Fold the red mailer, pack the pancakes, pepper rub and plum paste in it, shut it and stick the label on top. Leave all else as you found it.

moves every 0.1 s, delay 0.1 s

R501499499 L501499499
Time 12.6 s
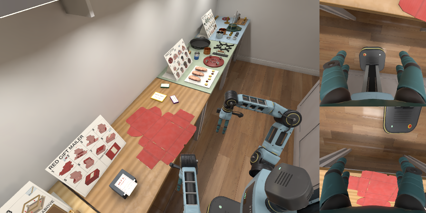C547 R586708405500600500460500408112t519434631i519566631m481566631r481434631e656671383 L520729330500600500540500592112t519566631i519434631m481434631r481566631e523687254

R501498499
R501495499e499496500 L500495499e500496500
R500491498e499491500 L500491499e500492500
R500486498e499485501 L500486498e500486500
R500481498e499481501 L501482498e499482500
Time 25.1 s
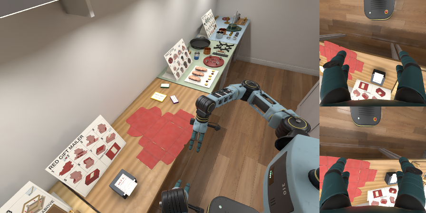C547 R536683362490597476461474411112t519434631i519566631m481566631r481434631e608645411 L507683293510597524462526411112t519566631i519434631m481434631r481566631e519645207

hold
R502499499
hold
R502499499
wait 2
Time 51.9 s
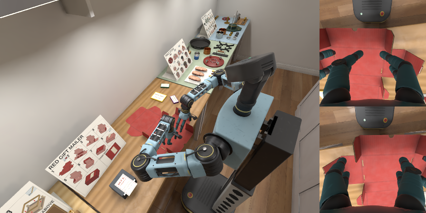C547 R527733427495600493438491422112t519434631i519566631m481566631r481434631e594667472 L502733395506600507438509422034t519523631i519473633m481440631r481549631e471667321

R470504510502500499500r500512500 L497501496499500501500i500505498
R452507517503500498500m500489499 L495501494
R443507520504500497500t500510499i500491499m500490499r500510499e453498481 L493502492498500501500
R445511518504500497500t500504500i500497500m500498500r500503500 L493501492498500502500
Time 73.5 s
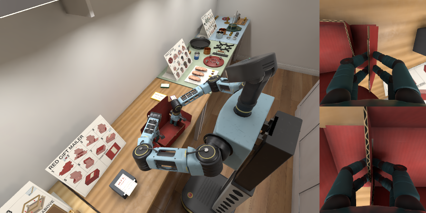C547 R515758447500600501435500424000t520491631i519504626m481507626r481493626e584675465 L470738393482596479437473428000t519506629i519493630m481494631r481506629e472664331

L501500501
Lt500497499i500518488m500523484r500483490
Lt500518502i500493499m500493499r500489493
Lt500518502
Lt500518502i500494499
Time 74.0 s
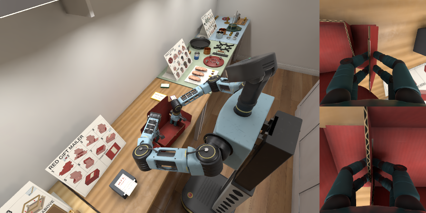C547 R515758447500600501435500424000t520491631i519504626m481507626r481493626e584675465 L470738393482596479437473427006t518513630i519491629m481491630r481506629e472664331

Lt500519500i500494498m500494498
Lt500518499i500494498m500493498
Lt500513499i500492499m500492499r500492495
Lt500505500i500489501m500489501
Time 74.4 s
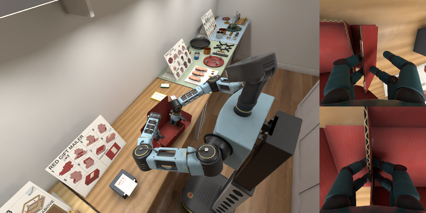C547 R515758447500600501435500424000t520491631i519504626m481507626r481493626e584675465 L470738393482596479437473427038t518536630i519482628m481482629r481499625e472664331

Li500485502m500486502r500494496
Li500489502m500491502r500494496
Li500495501m500496501r500494495
Li500500501r500494496
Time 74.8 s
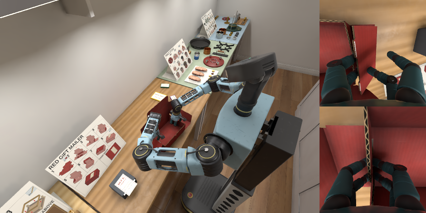C547 R515758447500600501435500424000t520491631i519504626m481507626r481493626e584675465 L470738393482596479437473427054t518539631i519469630m481470631r481493621e472664331

Li500502500r500495495
Lr500495495
Lr500495495
L500499501r500495495
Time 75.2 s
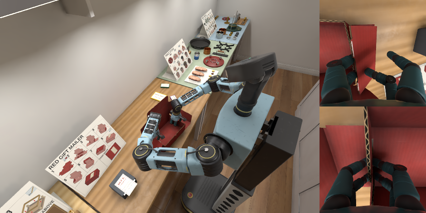C547 R515758447500600501435500424000t520491631i519504626m481507626r481493626e584675465 L470738393482596479437473427053t518539631i519470630m481470631r481488616e472664331

L501489503505500496500r500495495
L501478506510500492500r500495495
L501468508514500488500m500501501r500495495
L500467508516500487500r500496496
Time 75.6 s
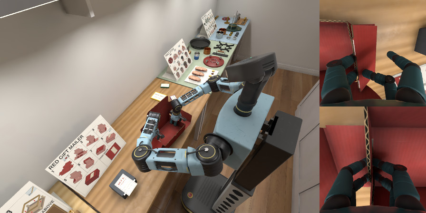C547 R515758447500600501435500424000t520491631i519504626m481507626r481493626e584675465 L470734394488598486435482426052t518538631i519470630m481470631r481483612e470662327

L497473503516500486500t500498500m500499500
L492482496517500485500t500495500i500499501r500499498
L486494487518500483500t500494500
L481504479519500483500
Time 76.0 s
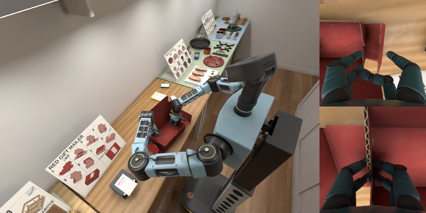C547 R515758447500600501435500424000t520491631i519504626m481507626r481493626e584675465 L469725395505600506434508425050t518536631i519470630m481470631r481480608e469661314

L478510474520500483500
L477513473520500483500t500498500
L477513473520500483500
L477513474519499483500e509505475
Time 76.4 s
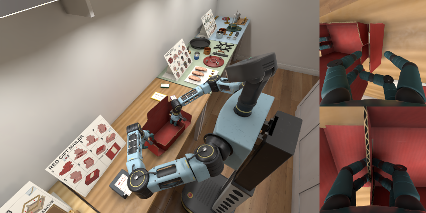C547 R515758447500600501435500424000t520491631i519504626m481507626r481493626e584675465 L463727388523594526438535429047t518532631i519469631m481469631r481480608e471662302

L483509481514499488500
hold
hold
hold
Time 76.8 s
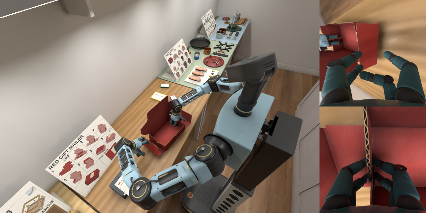C547 R515758447500600501435501424000t520491631i519504626m481507626r481493626e584675465 L457730381537582543446557437046t518531631i519469631m481469631r481480608e474663295

hold
L502512502505500496500
L503525504511500491500
L504535505515501487500
